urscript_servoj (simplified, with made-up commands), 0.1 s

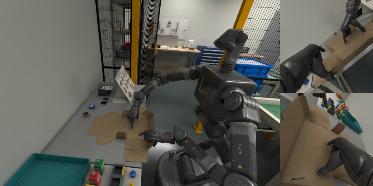R joints 64 27 -87 75 88 -41 -31, 506 -39 813, 1 1 -100, 33 94 2, 73, tips 15 -14 122, 15 102 125, 6 44 74, -10 40 66, -22 39 60. L joints 18 55 -61 126 -25 -49 79, 404 160 863, 48 -13 -87, -84 21 -50, 72, tips 15 12 123, 16 -105 124, 6 -43 74, -10 -41 66, -22 -39 59. Torso joints 340. Base. Camera 451 715 1523, 3 -87 -49, -100 -6 5
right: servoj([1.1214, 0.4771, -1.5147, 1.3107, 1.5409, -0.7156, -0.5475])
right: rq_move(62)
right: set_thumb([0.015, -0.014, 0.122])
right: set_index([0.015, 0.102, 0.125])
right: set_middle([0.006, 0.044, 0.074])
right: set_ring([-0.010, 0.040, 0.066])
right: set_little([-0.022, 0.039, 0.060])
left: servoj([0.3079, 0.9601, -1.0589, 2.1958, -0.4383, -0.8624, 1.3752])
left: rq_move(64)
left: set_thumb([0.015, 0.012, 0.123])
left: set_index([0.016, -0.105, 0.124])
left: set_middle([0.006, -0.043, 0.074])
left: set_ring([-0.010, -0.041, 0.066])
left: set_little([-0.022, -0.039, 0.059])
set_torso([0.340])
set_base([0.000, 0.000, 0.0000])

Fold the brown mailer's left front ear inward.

right: servoj([1.1036, 0.4697, -1.5230, 1.2915, 1.5404, -0.7100, -0.5613])
right: rq_move(102)
right: set_thumb([0.014, -0.008, 0.123])
right: set_index([0.016, 0.092, 0.127])
right: set_little([-0.021, 0.039, 0.060])
left: servoj([0.3866, 0.9220, -1.0493, 2.1058, -0.3507, -0.8125, 1.3321])
left: rq_move(66)
left: set_little([-0.021, -0.039, 0.059])
set_base([0.000, 0.000, 0.0003])
